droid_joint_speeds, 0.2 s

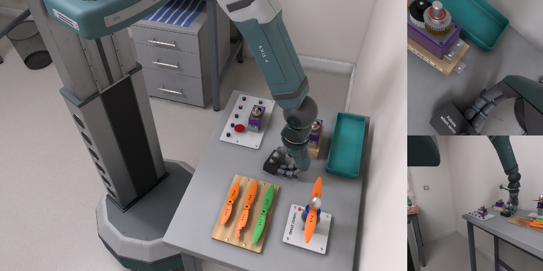R joints -11 81 69 30 -3, 561 113 28, -58 -15 -80, 77 20 -60, 19, tips 15 28 124, 24 63 125, 6 61 125. Torso joints 905. Base. Camera 869 -433 844, -49 45 -75, 72 69 -6

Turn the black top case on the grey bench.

[0.00, -0.21, 0.28, -0.18, 0.02, 0.53, 0.000, -0.052, 0.000, 0.000, 0.056, 0.000, 0.000, 0.066, 0.000, 0.000, 0.000, 0.000, 0.00]
